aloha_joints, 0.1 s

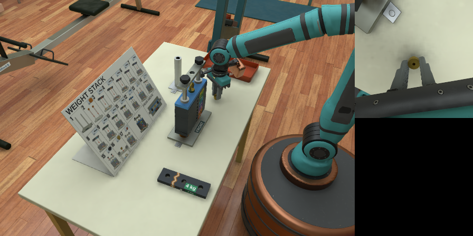R joints -46 -6 126 0 60 131, 400 346 30, 0 0 -100, 100 8 0, 22. Base. Camera -461 942 914, 64 -30 -71, -43 -90 0
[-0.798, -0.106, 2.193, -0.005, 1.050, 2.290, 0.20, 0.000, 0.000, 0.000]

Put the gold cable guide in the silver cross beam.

[-0.802, -0.139, 2.123, -0.005, 1.153, 2.292, 0.00, 0.000, 0.000, 0.000]
